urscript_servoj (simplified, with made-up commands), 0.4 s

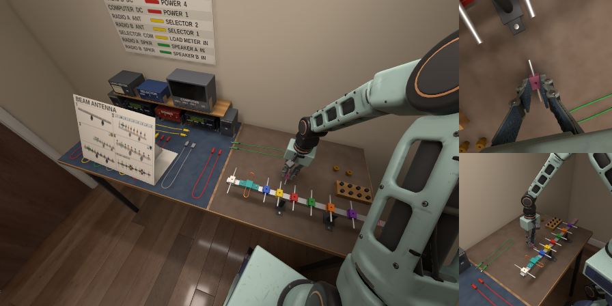R joints -8 38 17 111 -19 34 31, 454 175 33, 0 0 -100, -12 99 0, 19. Torso joints 346. Head 33 52. Camera -17 176 676, 52 34 -78, 55 -84 0
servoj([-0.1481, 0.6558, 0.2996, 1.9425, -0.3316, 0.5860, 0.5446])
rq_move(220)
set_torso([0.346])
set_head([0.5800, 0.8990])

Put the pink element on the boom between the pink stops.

servoj([-0.0815, 0.5603, 0.3366, 1.9750, -0.2952, 0.6475, 0.4758])
rq_move(235)
set_head([0.5772, 0.8990])
